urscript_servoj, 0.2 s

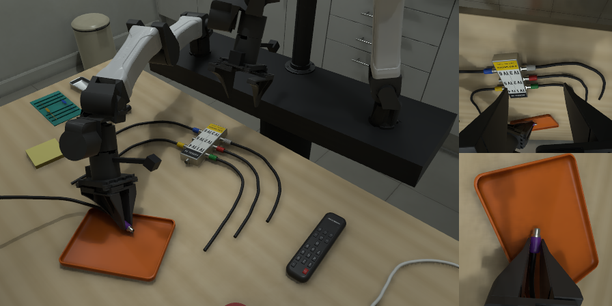R joints 23 81 19 51 78 111, 641 23 23, 37 37 -85, 92 0 40, 14. L joints 60 10 108 52 111 66, 252 19 114, 40 3 -92, -14 99 -3, 72. Camera 909 522 656, -58 -49 -66, -63 78 -2
servoj([0.3951, 1.4171, 0.3245, 0.8859, 1.3700, 1.9414]) # right
rq_move(208) # right
servoj([1.0423, 0.1731, 1.8769, 0.9033, 1.9383, 1.1494]) # left
rq_move(12) # left

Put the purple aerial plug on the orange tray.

servoj([0.3943, 1.4005, 0.3744, 0.8255, 1.3665, 1.9441]) # right
rq_move(165) # right
